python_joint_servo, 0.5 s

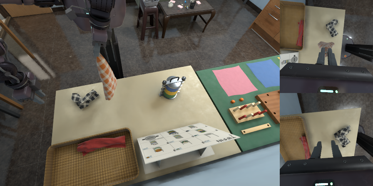R joints 122 63 -126 107 -79 11 -139, 452 -334 304, 0 0 -100, -100 0 0, 28. L joints 117 27 -88 114 -71 27 97, 381 -38 455, 0 -34 -94, -100 0 0, 8. Torso joints 846. Base. Camera 838 35 844, -49 13 -86, 24 97 1
right.servo_j([2.124, 1.092, -2.192, 1.870, -1.380, 0.196, -2.423])
right.gripper.move(0.028)
left.servo_j([2.040, 0.474, -1.540, 1.997, -1.236, 0.464, 1.694])
left.gripper.move(0.008)
torso.move(0.846)
base.move(0.000, 0.000, 0.000)

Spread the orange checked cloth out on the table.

left.gripper.move(0.007)
